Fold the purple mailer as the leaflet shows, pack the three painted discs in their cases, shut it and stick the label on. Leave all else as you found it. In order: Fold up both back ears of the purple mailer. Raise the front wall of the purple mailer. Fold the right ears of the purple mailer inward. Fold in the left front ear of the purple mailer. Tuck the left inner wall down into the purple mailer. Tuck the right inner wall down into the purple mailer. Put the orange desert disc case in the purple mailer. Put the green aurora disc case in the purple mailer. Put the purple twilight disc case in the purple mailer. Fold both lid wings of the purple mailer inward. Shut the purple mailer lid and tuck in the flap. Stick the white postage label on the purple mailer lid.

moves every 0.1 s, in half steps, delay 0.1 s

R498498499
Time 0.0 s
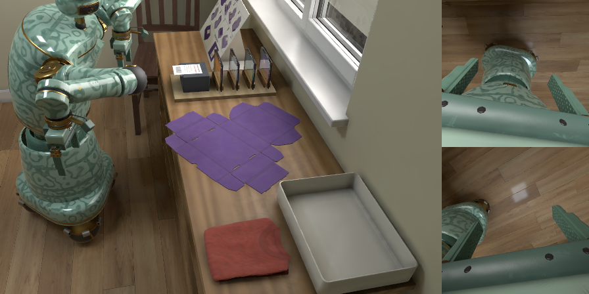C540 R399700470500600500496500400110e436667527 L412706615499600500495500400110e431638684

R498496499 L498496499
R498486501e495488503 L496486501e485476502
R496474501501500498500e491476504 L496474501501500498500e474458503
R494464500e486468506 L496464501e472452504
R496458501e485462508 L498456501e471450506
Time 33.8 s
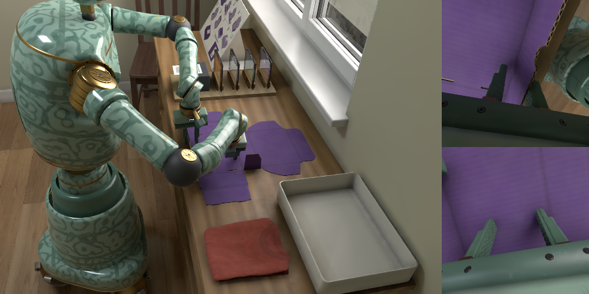C540 R510732512493594534598500520063e482668429 L482730528501600500402501478027e467655596

L500506500
L500502500500500500494
hold
L502500501500500500495
hold
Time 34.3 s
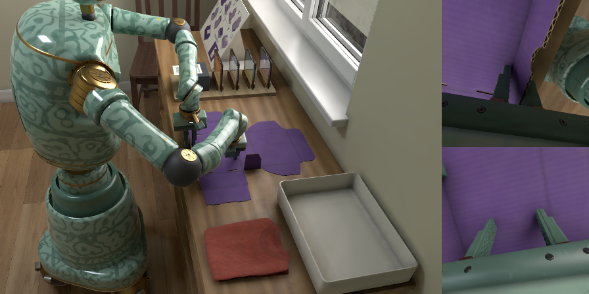C540 R510732512493594534598500520063e482668429 L481731528500600500402500478015e467657596

L502500501499500502497
hold
L498500499500500500497
hold
hold
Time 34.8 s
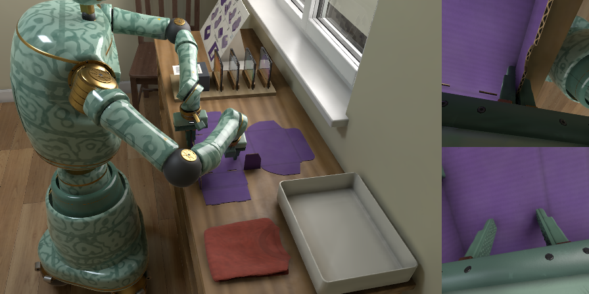C540 R510732512493594534598500521063e482668429 L482731528500600500402500479003e467657596

hold
R493474494499506504497 L498506499
R487434486498514506494 L498510499499498502504
R473426463498522508494 L498516499
R456444437497530510494 L498522499
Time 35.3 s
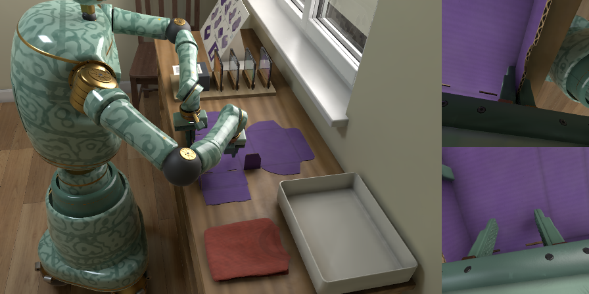C540 R509725511493594533599502516057e481664427 L482731528500600500402500479003e467657596

R449460423499534512494
R448468419498536514494
R446470418498536514494
R443474423496534513494
R433494443496534513494
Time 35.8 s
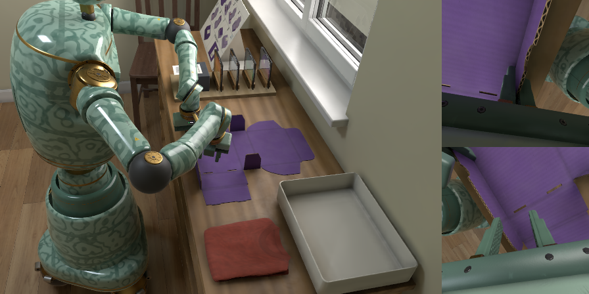C540 R496714491494594534598512485042e464653409 L482731528501600500402501479003e467657596

R430518468498534514494
R454554485498534514494
R488580490496534513494
R526556491496534513494
R550518492498536514494
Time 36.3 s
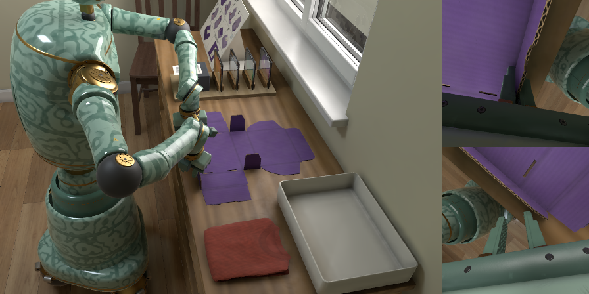C540 R484725482493594533584523451024e454651403 L482731528501600500402501479003e467657596

R561500505499536512494
R562500522499534512494
R554500538501534513494
R541500553502534513495e549514531
R521500564506534514496
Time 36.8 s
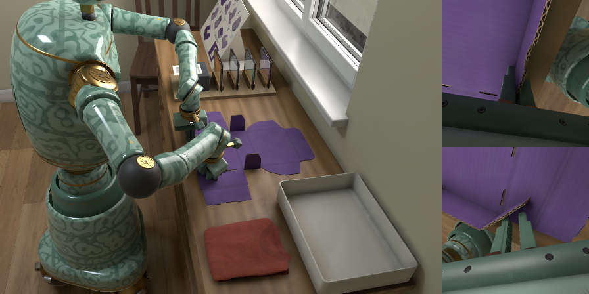C540 R497725486492594534563531429012e462655408 L482731528501600500402501479003e467657596

R502500567509532513497
R478502562508532515497
R461500555506534516500
R452500538502532515500
R453500520499526512500
